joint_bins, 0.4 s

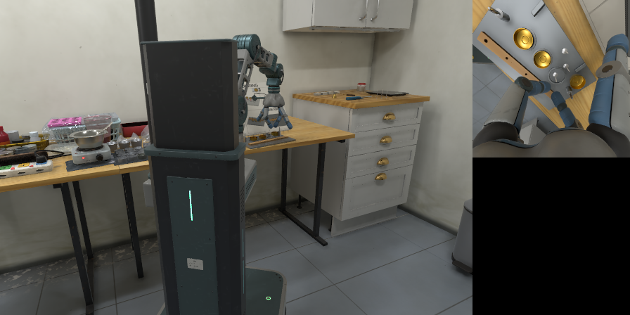R joints -6 23 23 94 0 63 24, 615 -105 78, 0 0 -100, 75 -66 0, 8, tips 0 -15 157, 120 0 142, 0 13 156, -120 0 142. Torso joints 450. Base. Camera -870 -289 391, 92 24 -31, 24 -97 -2

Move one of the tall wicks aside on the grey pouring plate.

125 127 139 127 128 117 136 17 128 128 129 130 128 126 128 129 129 126 128 126 128 128 128 128
